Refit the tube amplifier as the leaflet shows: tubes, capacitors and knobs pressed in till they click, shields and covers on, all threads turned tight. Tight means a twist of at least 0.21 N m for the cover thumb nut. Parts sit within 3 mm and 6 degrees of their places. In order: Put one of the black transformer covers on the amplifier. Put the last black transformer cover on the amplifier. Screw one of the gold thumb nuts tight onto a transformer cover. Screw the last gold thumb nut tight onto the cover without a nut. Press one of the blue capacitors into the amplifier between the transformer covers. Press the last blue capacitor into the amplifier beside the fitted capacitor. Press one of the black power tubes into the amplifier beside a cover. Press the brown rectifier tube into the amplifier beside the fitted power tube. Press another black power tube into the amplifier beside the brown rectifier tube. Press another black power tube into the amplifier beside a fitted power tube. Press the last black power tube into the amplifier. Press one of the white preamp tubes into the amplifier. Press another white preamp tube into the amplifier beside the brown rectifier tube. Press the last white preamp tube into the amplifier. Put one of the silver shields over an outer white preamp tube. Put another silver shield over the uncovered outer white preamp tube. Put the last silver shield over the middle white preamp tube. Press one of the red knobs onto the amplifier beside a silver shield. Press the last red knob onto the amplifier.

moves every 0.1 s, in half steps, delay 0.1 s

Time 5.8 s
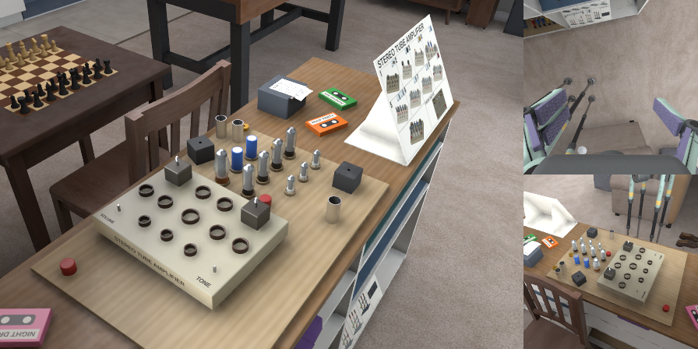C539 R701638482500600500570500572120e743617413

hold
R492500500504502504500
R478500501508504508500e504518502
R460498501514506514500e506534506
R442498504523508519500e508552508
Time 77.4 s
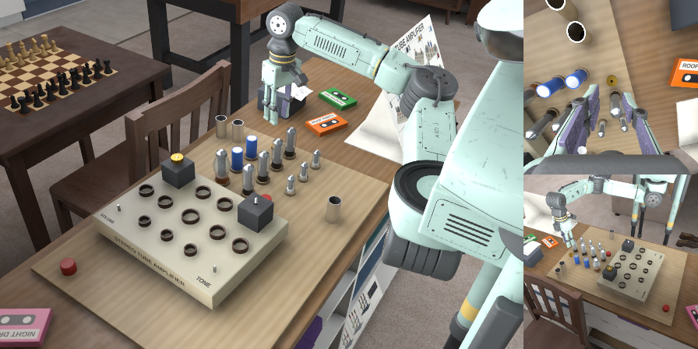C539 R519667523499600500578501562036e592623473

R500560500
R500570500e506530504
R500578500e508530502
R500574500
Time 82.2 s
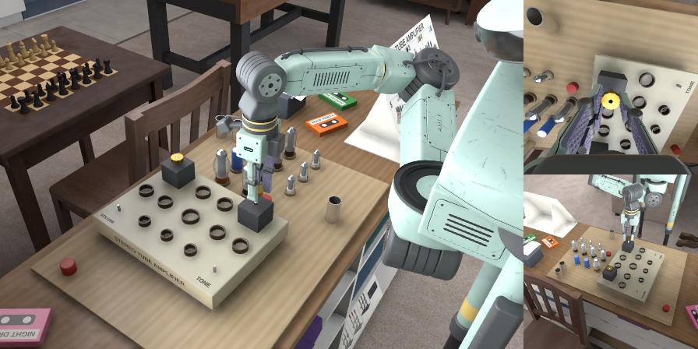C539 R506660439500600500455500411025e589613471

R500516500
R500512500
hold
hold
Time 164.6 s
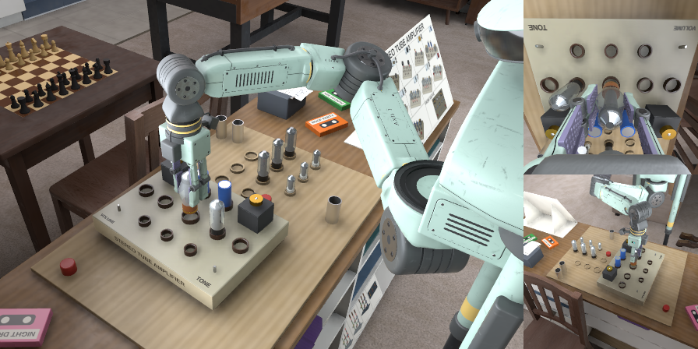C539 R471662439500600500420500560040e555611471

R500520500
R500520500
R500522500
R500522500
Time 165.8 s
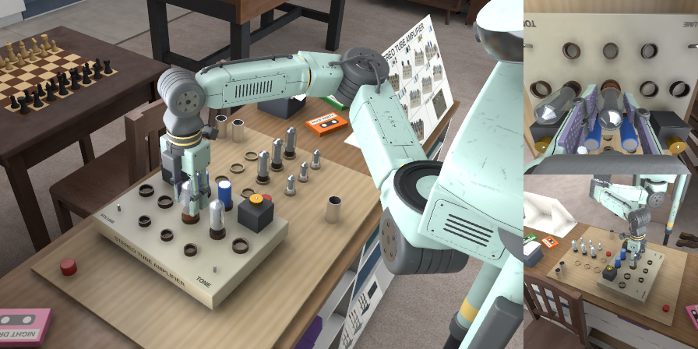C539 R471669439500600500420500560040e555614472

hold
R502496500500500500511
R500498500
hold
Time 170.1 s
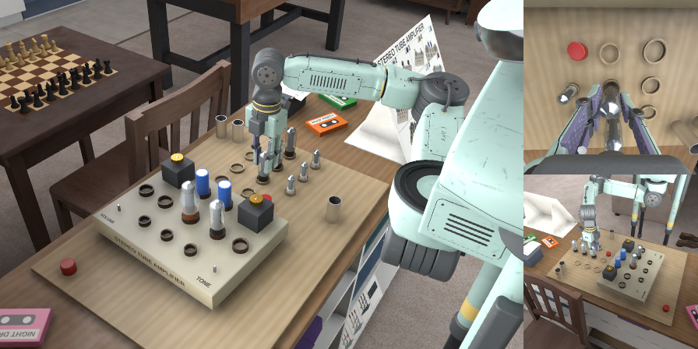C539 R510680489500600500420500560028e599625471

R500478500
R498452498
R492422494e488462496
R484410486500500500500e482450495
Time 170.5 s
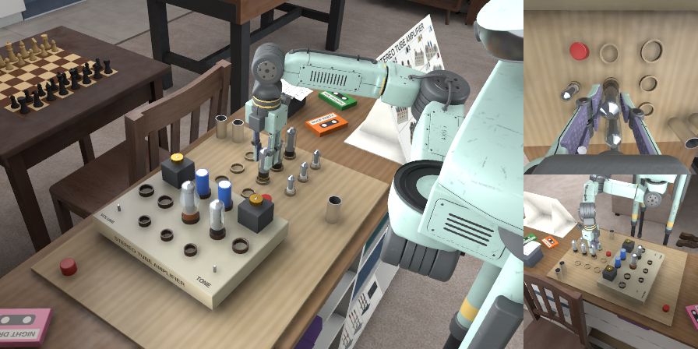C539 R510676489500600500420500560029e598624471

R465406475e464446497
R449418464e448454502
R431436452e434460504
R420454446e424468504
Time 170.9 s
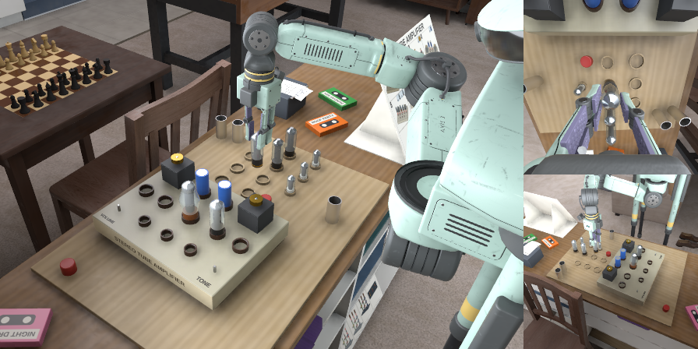C539 R504658484500600500420500560029e591614471

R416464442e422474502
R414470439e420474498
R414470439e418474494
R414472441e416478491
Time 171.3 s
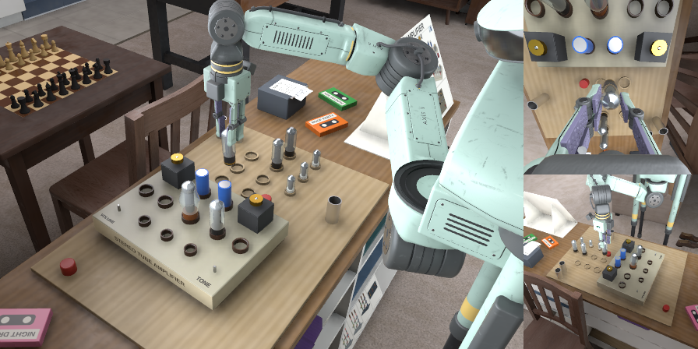C539 R487649472501600500420501560028e575607471

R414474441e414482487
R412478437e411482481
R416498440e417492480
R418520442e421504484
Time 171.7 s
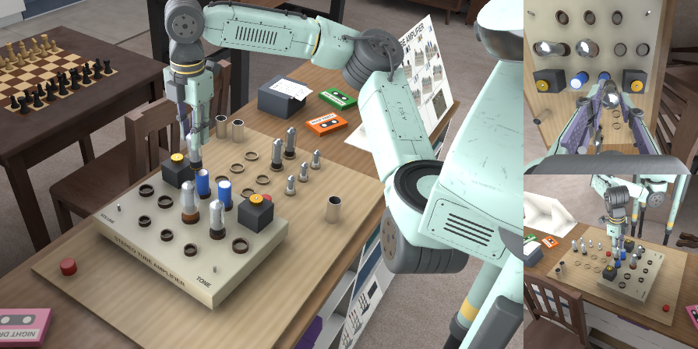C539 R470644460501600500420501560028e557603468

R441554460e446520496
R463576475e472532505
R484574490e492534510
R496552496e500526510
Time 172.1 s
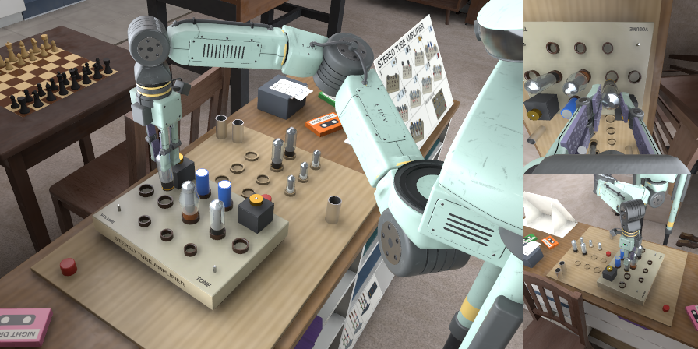C539 R457651451501600500420501560028e544606466

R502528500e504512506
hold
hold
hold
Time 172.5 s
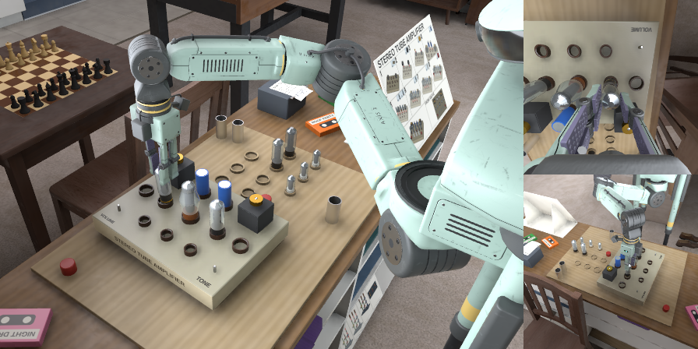C539 R456659450500600500420500560028e544609467

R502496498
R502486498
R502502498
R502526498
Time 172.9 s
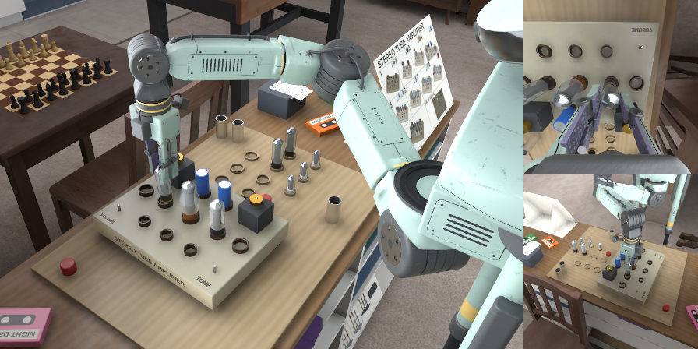C539 R456658450500600500420500560028e544608467

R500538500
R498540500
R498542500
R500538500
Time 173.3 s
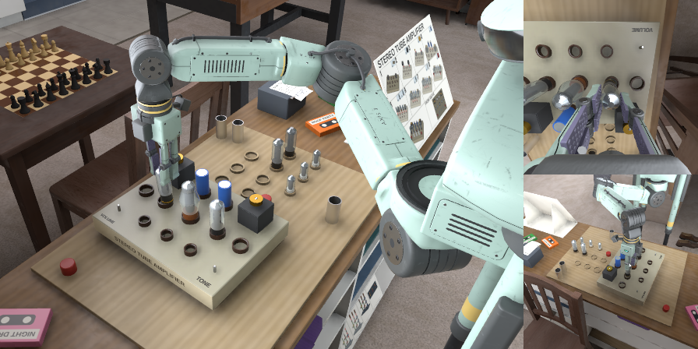C539 R456659450499600500420499560028e544610468

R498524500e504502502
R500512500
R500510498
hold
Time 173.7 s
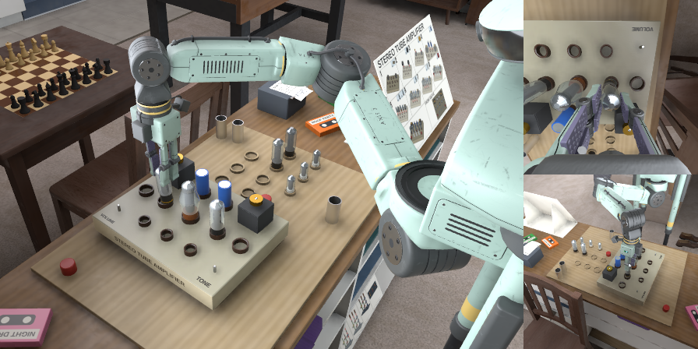C539 R456660450500600500420500560028e544609467

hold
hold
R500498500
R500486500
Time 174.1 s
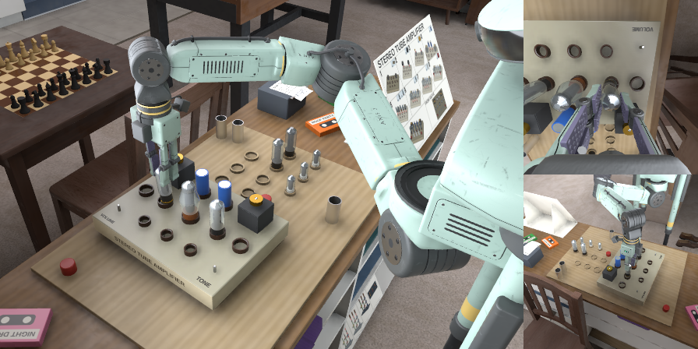C539 R456660450500600500420500560028e544609467

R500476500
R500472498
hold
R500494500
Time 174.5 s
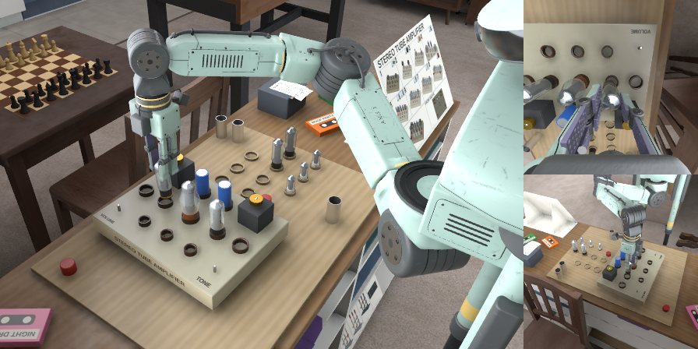C539 R456655450500600500420500560028e544608467

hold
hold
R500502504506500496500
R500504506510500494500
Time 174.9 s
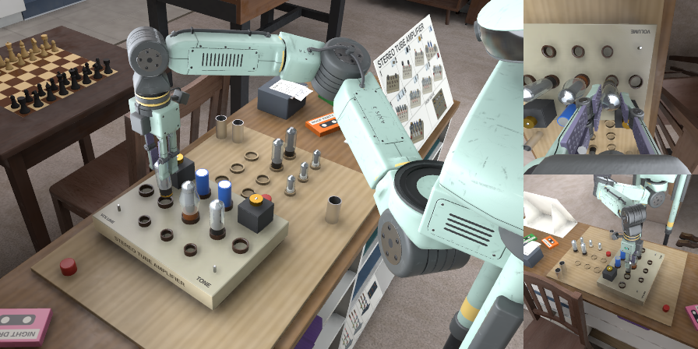C539 R456655450500600500420500560028e544607467

R500508504508500494500
R502514502504500498500e498496498
R502520502e502498500
R500522500e502504502
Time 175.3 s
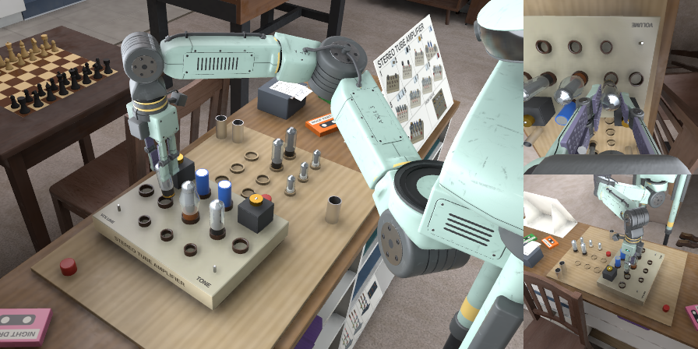C539 R457657451504600505420500560028e542606466

R500520500
R500518500
R500520500
R500526500
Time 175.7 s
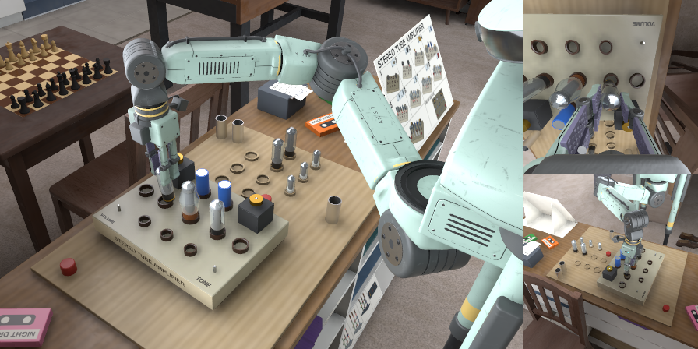C539 R456660451503600505420499560028e543607466

R500534500
R500540502
hold
R500538502
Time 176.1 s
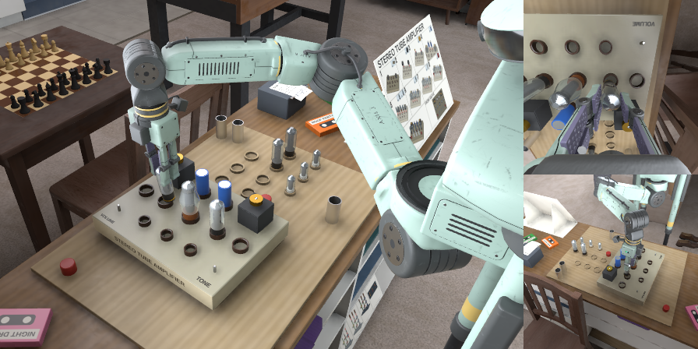C539 R456660451503600505420499560029e542608466

R500524502
R502512502
R502508502
hold
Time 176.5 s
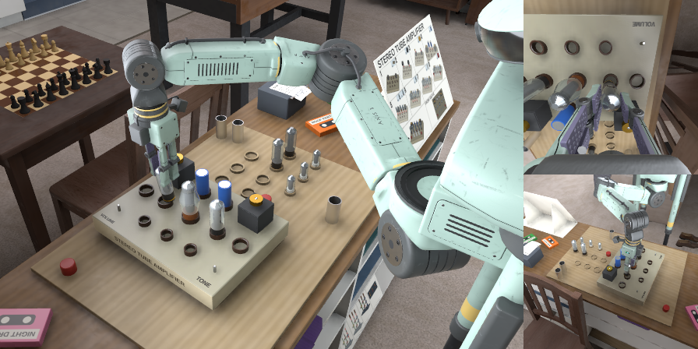C539 R456660451503600505420500560028e542608466

hold
R502496500
R502486500
R500476500
R500476500e500484494
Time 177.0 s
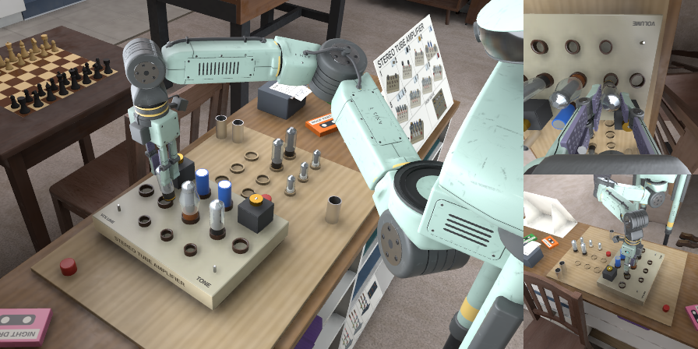C539 R457660451503600505420500560028e543608466

R500484500
hold
hold
hold
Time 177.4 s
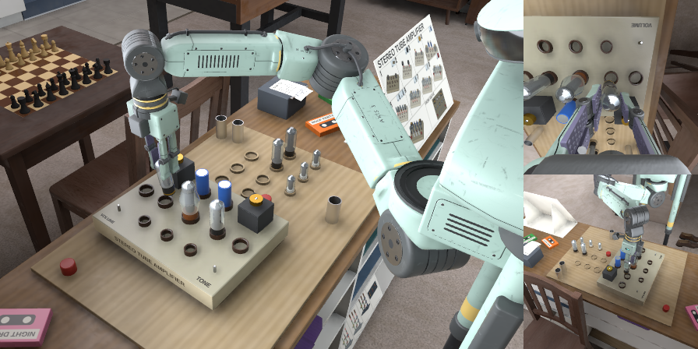C539 R457656451503600505420500560028e542606465

R498502498492500506500
R498504496486500510500
R498510498486500508500
R500516500
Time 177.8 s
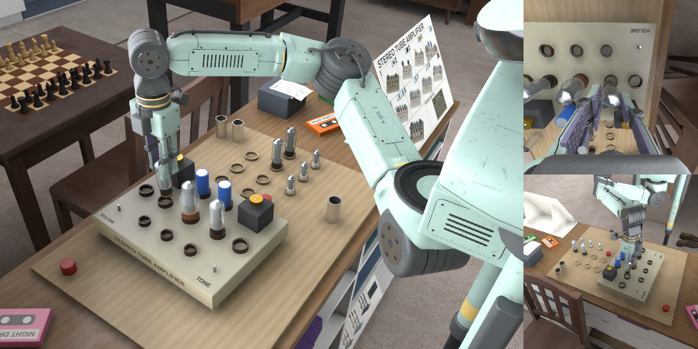C539 R456656450499600499420500560028e544608467

R500522500
R500526500
R500522500
R500516500
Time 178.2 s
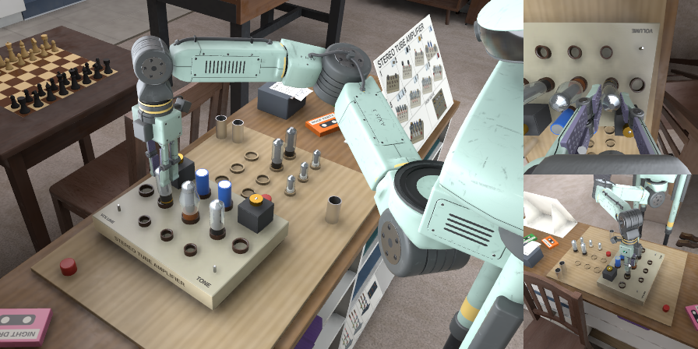C539 R456660450499600497420500560028e545611468

Re504498500
hold
R500518500
hold
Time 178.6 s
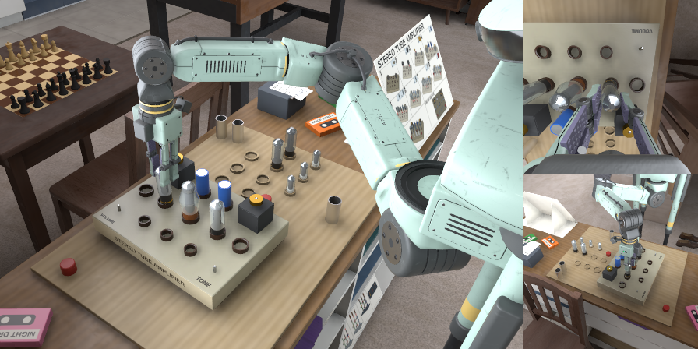C539 R456660450498600497420500560028e546610468

R500516500
R500506500
R500494500
R500484500
R500478500
R500484500
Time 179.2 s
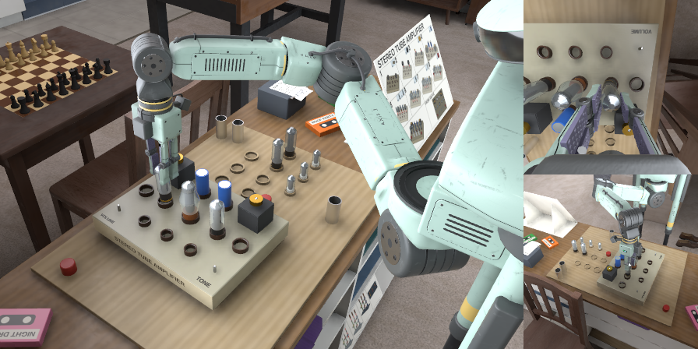C539 R456658450499600497420500560028e545610468

hold
hold
hold
R500506502
R500514504
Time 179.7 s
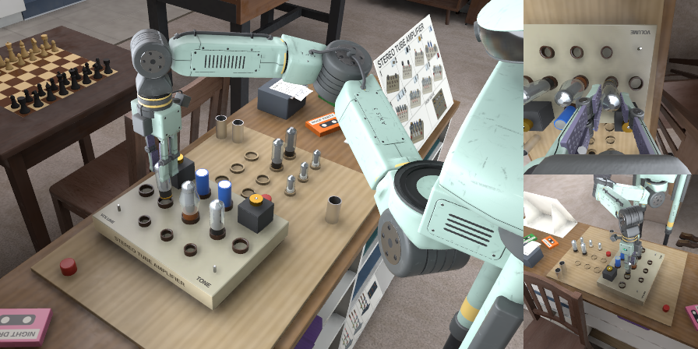C539 R456657450499600497420501560028e545609468

R500520504
R502520500
R502518500
R500516500
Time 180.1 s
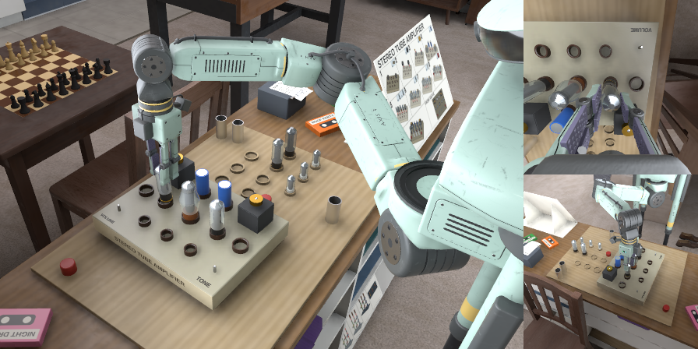C539 R456660451499600497420500560028e545611468

R500516502500500500500
hold
hold
R500504502e504496500
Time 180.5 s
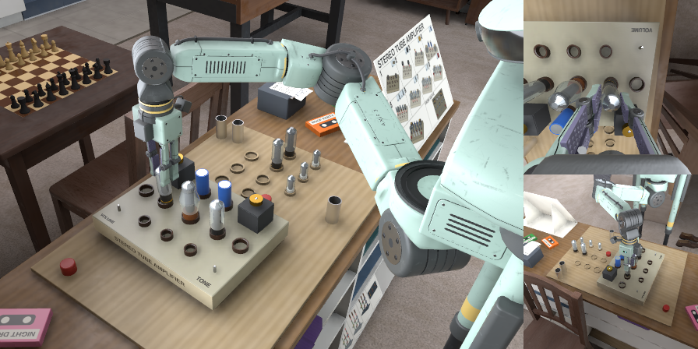C539 R456660451498600498420500560028e545611468

R500494500e504490498
R500490500502500506500e512490500
R500488496504500510500
R500494498504500508500
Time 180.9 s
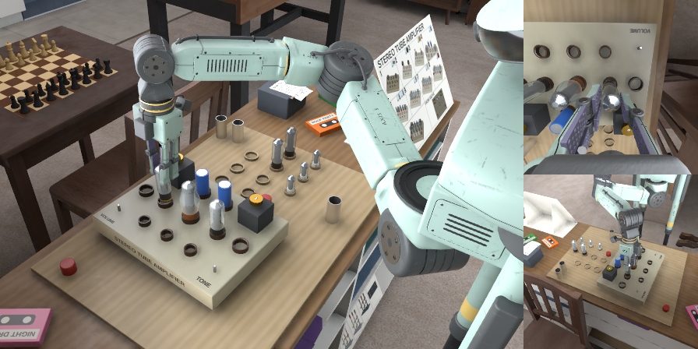C539 R456659451496600499420497560028e546610468

hold
hold
hold
R500496500
hold
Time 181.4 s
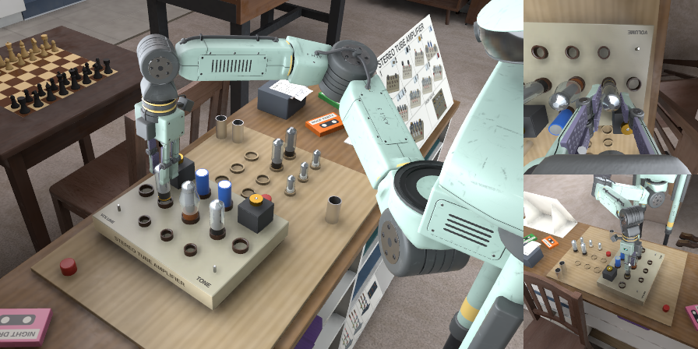C539 R456659450493600500420495560028e548609469

R500502500
R500510500
R500512500
R500512500
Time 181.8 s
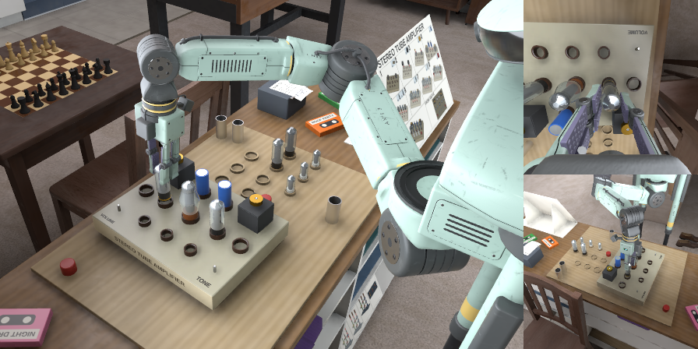C539 R456659450493600500420495560028e548610469

R500514500
R500516500
R500518500
R500516500
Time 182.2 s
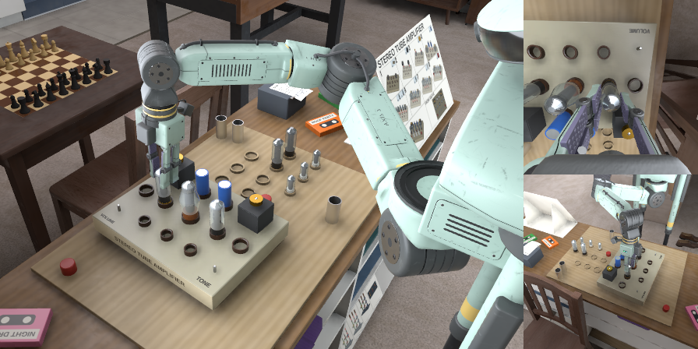C539 R456661450494600500420495560028e548611469

R500518500
R500524500
R500526502
R498522500
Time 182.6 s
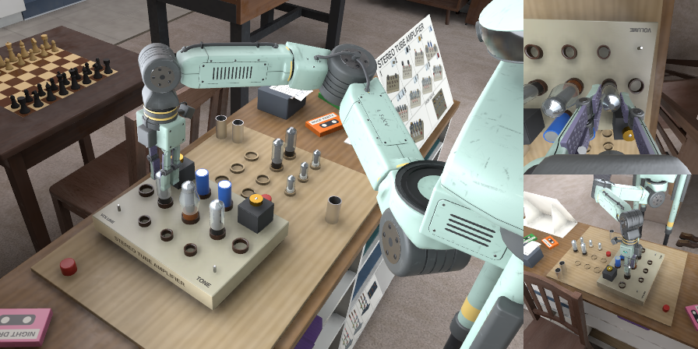C539 R456663451493600500420494560028e548612470

R498510500e502498500
R498498500e502490498
R498496500
hold
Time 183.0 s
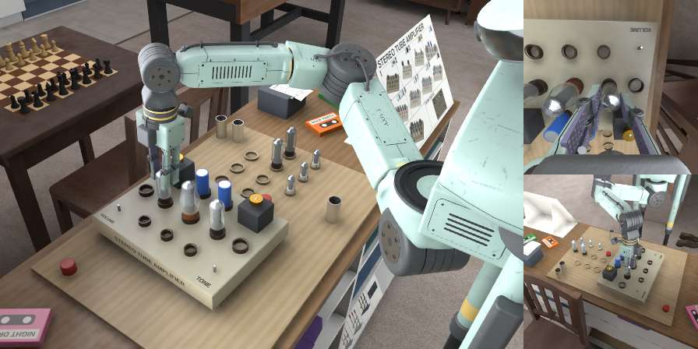C539 R456663451494600500420495560028e548611469

hold
R500496500500500500511
R500498500
hold
hold
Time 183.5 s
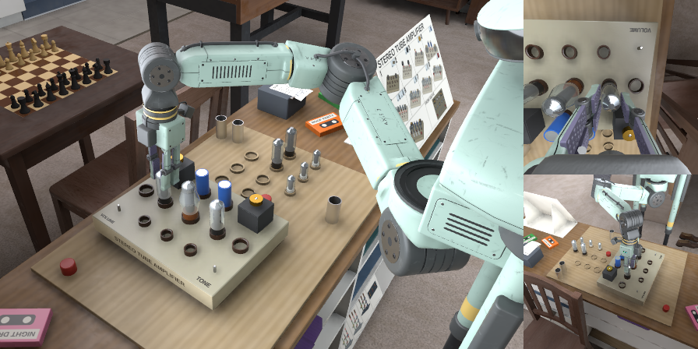C539 R456662451493600500420495560033e548611469

hold
hold
hold
R500476500
R502448502
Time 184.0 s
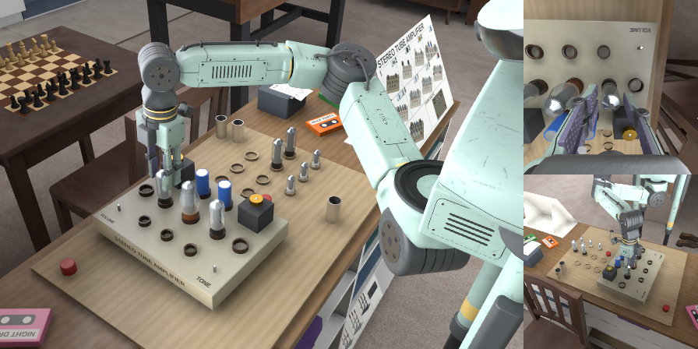C539 R456662451494600500420495560039e548611469

R512420510500504500500e510464488
R527412521500508500500e524458489
R551428540498516500500e548466497
R570460558498522498500e568482506
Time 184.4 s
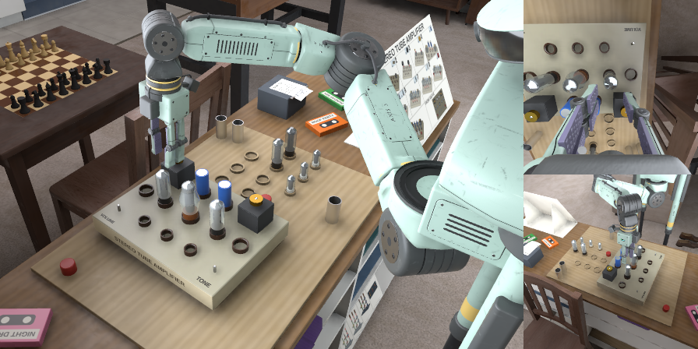C539 R460646454493600500422495563039e550605467

R582496570498526496500e580496510
R586514571498528496500e584506511
R590526571498528496500e586512509
R586524569500528496500e580514506
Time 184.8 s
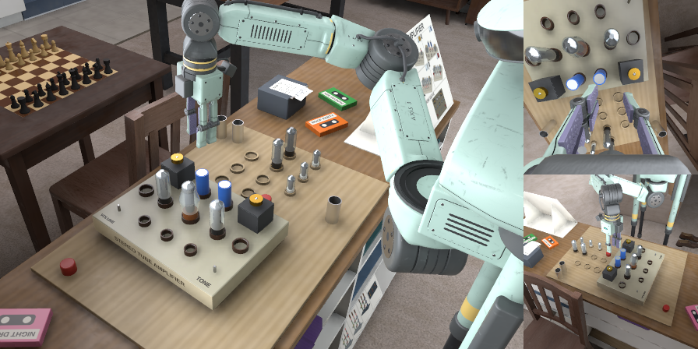C539 R477645467495600500435497576039e566603469

R588528571500528496500e578516502
R586526571500528496500e574514498
R588526571500528496500e572512494
R586524569500528496500e566512492
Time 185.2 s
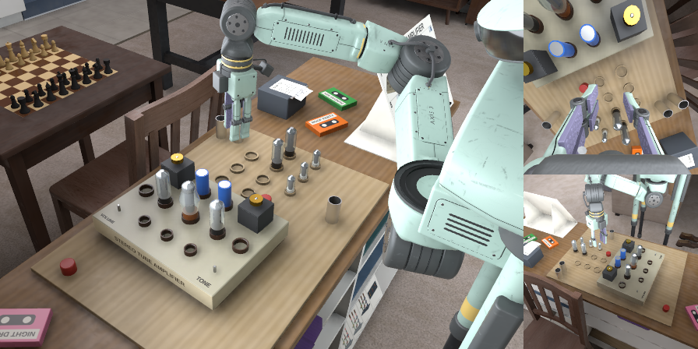C539 R492650480497600500450498586039e583606470

R586526571498528496500e564514490
R584528572500526496500e558514488
R578538566500524496500e552520490
R566550552500520498500e542522493
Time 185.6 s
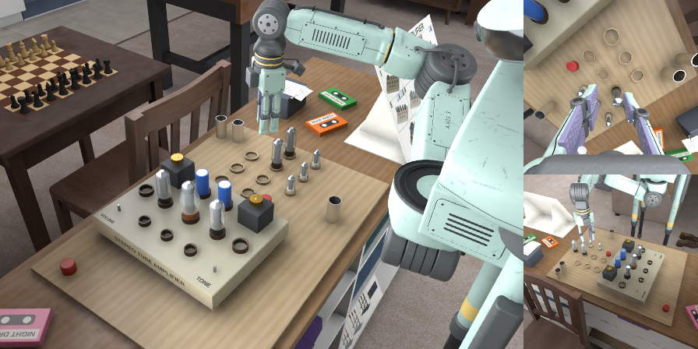C539 R512656497499600500469500595039e596609468

R539552533500514498500
R518546515
R502528502
R500512500
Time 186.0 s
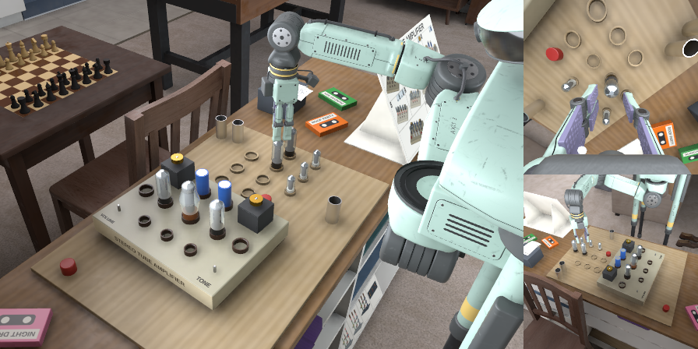C539 R519666503500600500477500597039e602614467

hold
hold
R500514500
R500530500
R500548500
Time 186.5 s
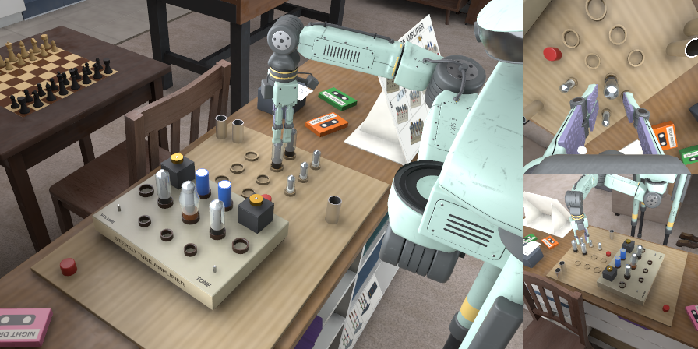C539 R519668503500600500477500597039e602615468

R500552500e506520504
R500548500
R500534500502500500478
R500522498
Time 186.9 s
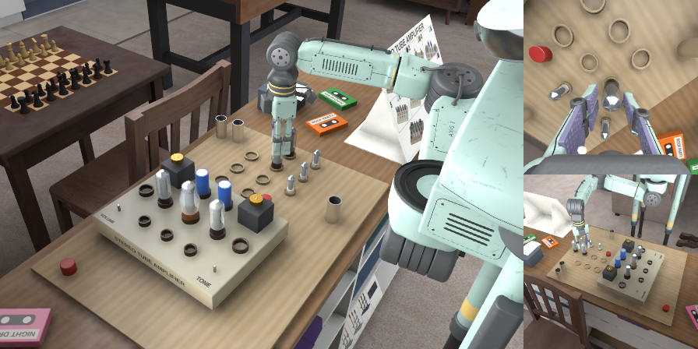C539 R519676503500600500477500597039e603619469

R500508500
R500502500
hold
hold
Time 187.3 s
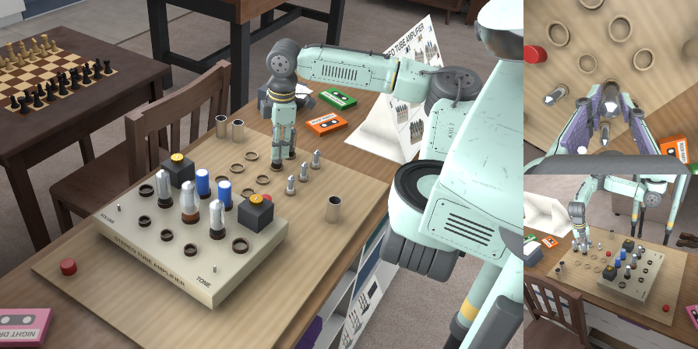C539 R519680503500600501477500597029e603621469

hold
hold
R500476500
R500448496
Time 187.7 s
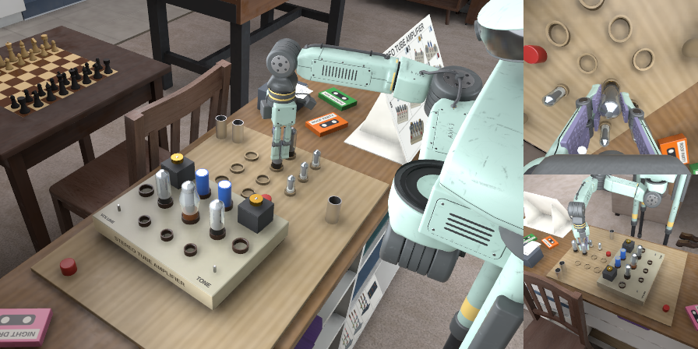C539 R519680503500600501477499597028e603621469

R496418484e496458490
R491408466e496448486
R484414440e496450486
R480432419498500500500e498458486
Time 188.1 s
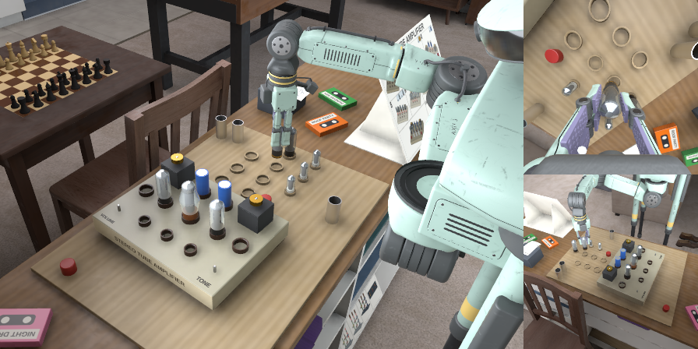C539 R518666499500600501477499597028e603614467

R475450401e496464488
R473464393e492468490
R471472393e488470492
R471472389e482474495
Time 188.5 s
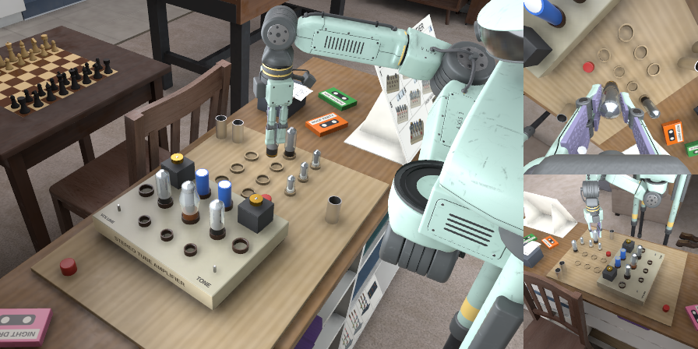C539 R514655481500600501477499597028e602606464

R471470389e472496509
R473472391e466498511
R471472391e460484505
R471472389e450484508
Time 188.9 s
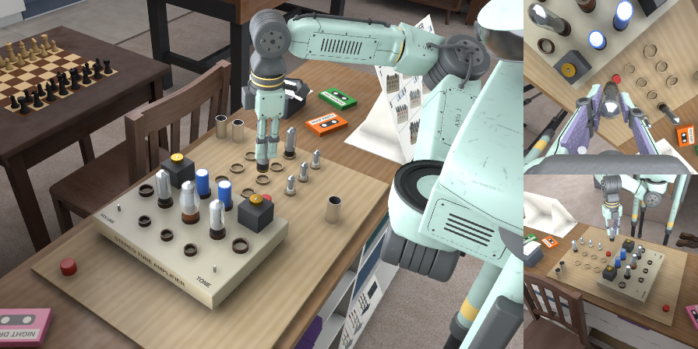C539 R508649458500600501477499597028e597603465

R471472389e440492512
R471478393e436490510
R471496393e424502514
R473518399e426504512
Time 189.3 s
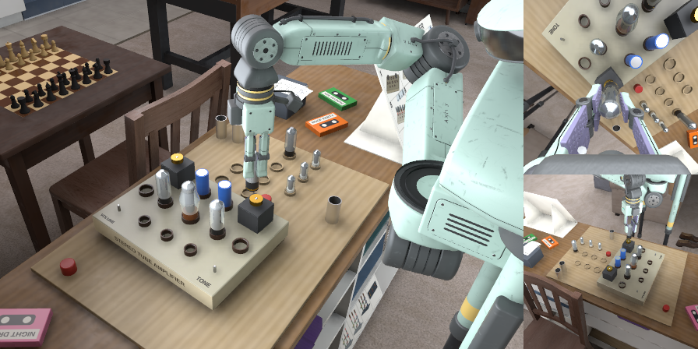C539 R503643436500600501477499597028e586599466

R480554421e433534522
R489578452e451554525
R493578478
R498556492
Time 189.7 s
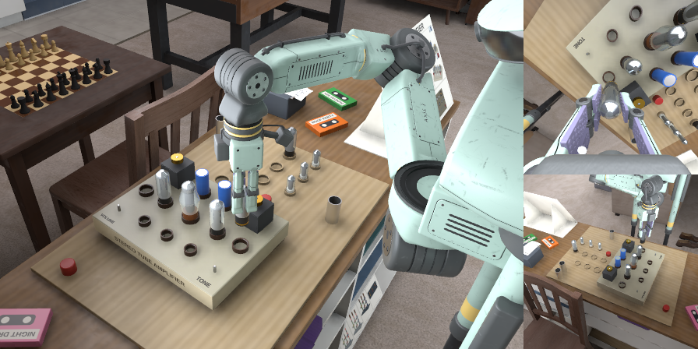C539 R499653420500600501477499597028e572604470

R500530498
hold
hold
R500500500
